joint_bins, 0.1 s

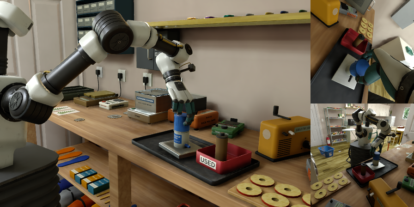R joints -18 141 79 -66 84 -66, 456 -476 1029, 5 9 -99, -43 -90 -10, 52, tips 14 13 124, 24 79 125, 6 79 125, -10 41 58, -22 40 52. Torso joints 229. Base. Camera -410 -965 1307, 80 56 -22, 58 -82 1

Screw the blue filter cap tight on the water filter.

116 129 111 145 145 157 98 128 131 128 128 127 128 128 127 128 128 128 128 128 128 128 128 128 128 128
